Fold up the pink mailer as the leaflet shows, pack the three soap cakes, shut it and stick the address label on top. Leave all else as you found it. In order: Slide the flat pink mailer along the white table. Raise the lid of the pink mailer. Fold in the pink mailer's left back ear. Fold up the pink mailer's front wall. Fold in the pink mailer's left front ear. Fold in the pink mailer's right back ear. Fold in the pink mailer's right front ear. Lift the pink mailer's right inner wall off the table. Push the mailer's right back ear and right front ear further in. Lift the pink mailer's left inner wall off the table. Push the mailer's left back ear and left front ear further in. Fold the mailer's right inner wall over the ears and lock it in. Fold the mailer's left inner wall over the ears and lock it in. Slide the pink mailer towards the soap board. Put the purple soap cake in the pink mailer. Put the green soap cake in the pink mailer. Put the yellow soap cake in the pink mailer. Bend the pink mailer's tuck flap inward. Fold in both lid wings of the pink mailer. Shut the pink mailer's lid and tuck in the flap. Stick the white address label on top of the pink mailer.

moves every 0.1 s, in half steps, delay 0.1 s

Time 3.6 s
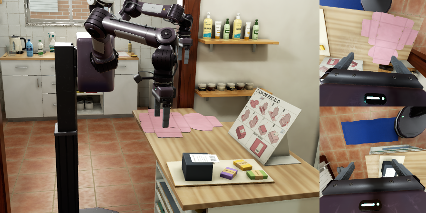C517 R502605546500600500477500597110e439525592 L532582727500600500477500597110e459513761

hold
hold
hold
hold
hold
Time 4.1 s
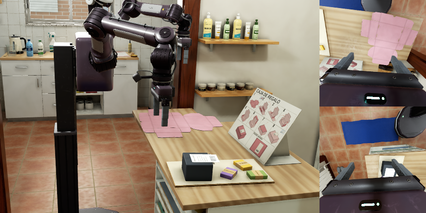C517 R501605547500600500477500597110e440525592 L531582727500600500477500597110e460514760

hold
hold
hold
R498504504
R496518509504502500500
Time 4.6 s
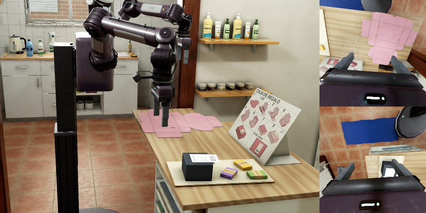C517 R501605547500600500477500597110e440525591 L531582727500600500477500597110e460514760

R492534518508506502500
R490552531513508502500
R490568547515510503500
R490582563519510505500
R496590581523510508500e503560468
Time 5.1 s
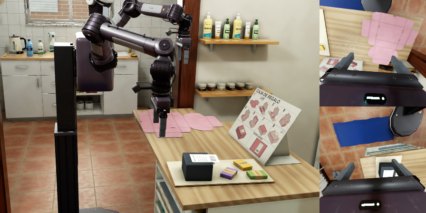C517 R500619555498599511484489598110e438534586 L531582727500600500477500597110e460514760

R504596604525508507500e507568468
R510596626526506508500e511574471
R514588644527502510500e522580474 L497500502
R518576663525498511500e532582479
R518560676522496510500e541578488
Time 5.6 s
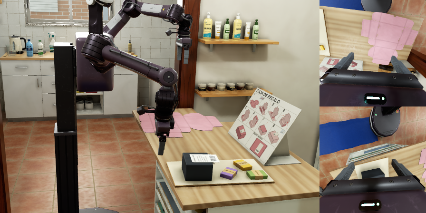C517 R502645588490593535491464593110e442554579 L531582727500600500477500597110e460514760

R516542685521492509500e551576496
R510524686518486508500e560572500
R504506680513484506500e565558509
R496494669509482504500
R483486655504482502500
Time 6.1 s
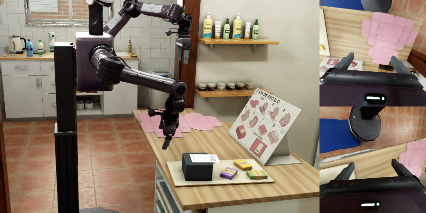C517 R506654638478585547485449585110e457571580 L531582727500600500477500597110e460514760

R476476639502482499500e568522526 Le505504493
R472474615499482498500e564508528
R468472601496482498500e566500531
R466478582495484496500e558494529
R470482561495488496500e543494526
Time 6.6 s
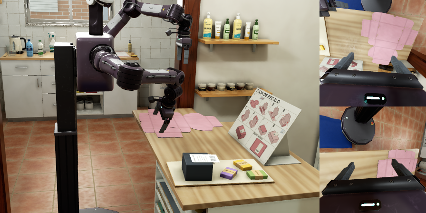C517 R500649669471586542471450582110e471574586 L531582727500600500477500597110e460514760

R474484543495490496500e534494522
R478488529496492498500e524496518
R483492519499496498500e519494510
R490496510499498498500
hold
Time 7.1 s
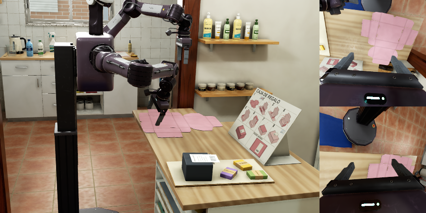C517 R494645680470588536463454581110e480572591 L531582727500600500477500597110e460513760

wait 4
R497498502
hold
R497498502
hold
hold
R504502507497500499496 L509532532498518497496
R514508513495500496492 L521564560496534493492
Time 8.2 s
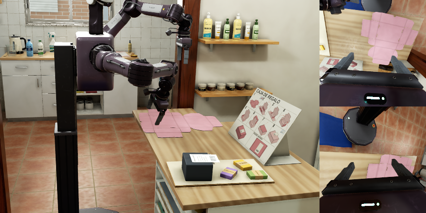C517 R494645681470589536462455581110e481572592 L532582728500600500479500598110e461514764

R518510520494502494500 L526576573493538492500
R518510520495502496490 L528574572493538492488e518538563
R515508514495502496500 L522572566498538492500e517538553
R515508510495502496495 L516570560499538491491e515536549
R515508510497502495500 L516570560499536491500e515542554
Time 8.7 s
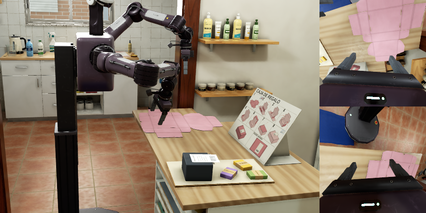C517 R499648685475591532462460583092e487573597 L539603747506600495516504599093e464522783

R514508513495502496494 L514574564499534491494e517548553
R515508514494502494500 L512574565502534492500e514552552
R514508517494502494494 L509574564504534491494e512554549
R515510514495502496500 L503572561504532491500e508556546
R513508511495502496492e518496520 L499570558505530493492e505554541
